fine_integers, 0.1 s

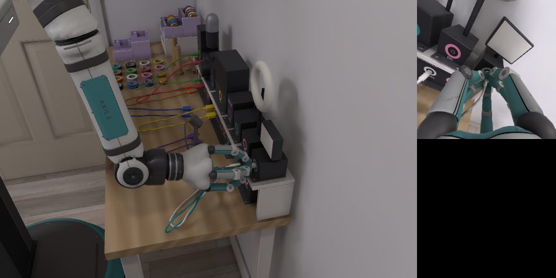R 674 -318 146, 98 0 -21, -7 -95 -30, 5, tips 0 -10 143, 9 -3 143, 6 7 143, -5 9 143, -11 -3 144. Base. Camera 470 -896 682, 16 78 -60, 98 -22 -2
67405,-31810,14643,-22688,3629,-18434,466,0,-1050,14315,906,-305,14255,637,726,14260,-547,935,14338,-1093,-349,14353,0,0,0

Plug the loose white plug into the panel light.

68144,-31881,14734,-22687,3610,-18464,3113,0,1593,12066,-2569,881,10692,-1587,-2167,10765,1664,-2275,10640,2599,829,10674,-1,1,0
